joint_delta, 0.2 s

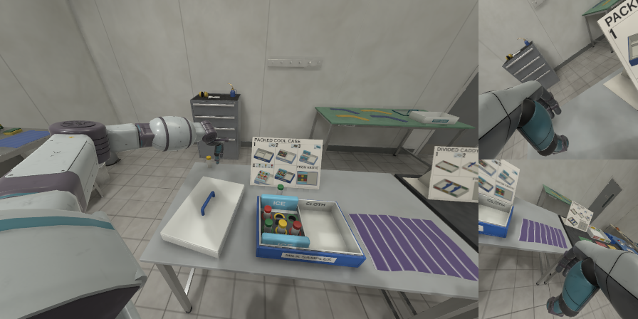R joints 86 102 -82 139 55 -52 51, 460 -424 232, 1 0 -100, 100 0 1, 60, tips 22 18 153, 30 98 155, 6 98 155. L joints 94 76 -91 84 59 -53 55, 721 679 151, -3 -1 -100, -84 -54 3, 51, tips 21 -22 153, 30 -93 155, 6 -94 155. Torso joints 523. Base. Head 39 34. Camera 152 56 697, 65 52 -56, 63 -78 0

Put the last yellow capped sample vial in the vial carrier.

R498498498498498500501499t500500500i500500500m500500500 L492484507407545540418499t500500500i500501500m500500500 T501 B500500500
